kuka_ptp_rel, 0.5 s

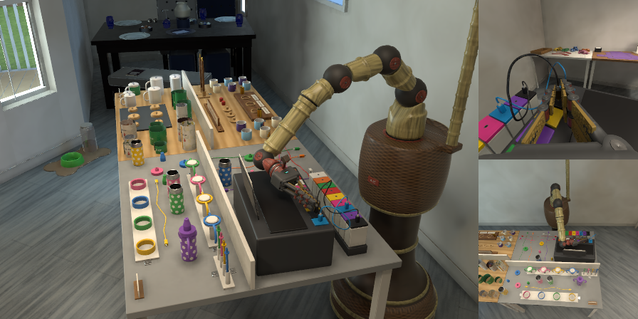R joints 10 45 45 47 73 90 41, 708 149 204, -4 98 -21, 100 4 1, 11. Torso joints 290. Base. Camera 1691 1145 1102, -50 -73 -47, -82 57 -1

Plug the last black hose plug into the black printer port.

PTP_REL {A1 -0.13, A2 1.66, A3 -0.41, A4 -0.93, A5 -0.13, A6 -0.40, A7 -0.21}
GRIP(0.0)
